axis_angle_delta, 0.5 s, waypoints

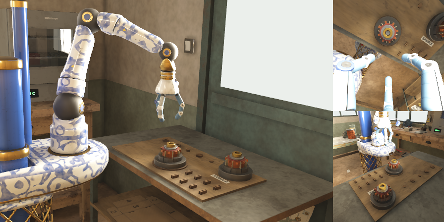R 392 -172 235, 1 -1 -100, -1 -100 1, 69, tips 0 -43 147, 37 21 146, -37 21 147. Base. Camera -486 -1284 583, 60 76 -23, 79 -61 5

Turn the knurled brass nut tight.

position: -2.4 -1.3 1.1; rotation: -0.03 0.08 1.00 7.5; gripper: 7.0; index: 0.1 0.0 0.0; middle: -0.1 0.1 -0.1
base: 0.0 0.0 0.0
